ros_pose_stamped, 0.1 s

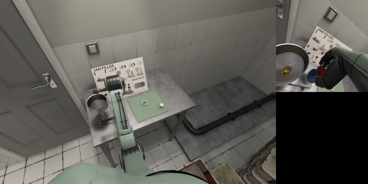R 361 536 224, 0 1 -100, 60 80 0, 47, tips 19 23 148, 31 89 150, 8 89 149, -13 49 79. Base. Head 45 48. Camera 86 56 853, 48 47 -74, 70 -71 0
pose: {position: {x: 0.3615, y: 0.5363, z: 0.2242}, orientation: {x: -0.315, y: -0.949, z: -0.003, w: 0.004}}
gripper: {position: 0.0472}
thumb: {thumb_x: 0.0195, thumb_y: 0.0227, thumb_z: 0.1485}
index: {index_x: 0.0306, index_y: 0.0888, index_z: 0.1497}
middle: {middle_x: 0.0080, middle_y: 0.0892, middle_z: 0.1494}
ring: {ring_x: -0.0133, ring_y: 0.0489, ring_z: 0.0792}
base: {forward: 0.0000, left: 0.0000, turn_left: 0.000}
head: {pan: 0.779, tilt: 0.837}

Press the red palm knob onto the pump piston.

pose: {position: {x: 0.3615, y: 0.5364, z: 0.2296}, orientation: {x: -0.315, y: -0.949, z: -0.003, w: 0.004}}
gripper: {position: 0.0482}
thumb: {thumb_x: 0.0192, thumb_y: 0.0211, thumb_z: 0.1485}
index: {index_x: 0.0305, index_y: 0.0908, index_z: 0.1497}
middle: {middle_x: 0.0080, middle_y: 0.0911, middle_z: 0.1495}
ring: {ring_x: -0.0133, ring_y: 0.0488, ring_z: 0.0785}
head: {pan: 0.777, tilt: 0.837}
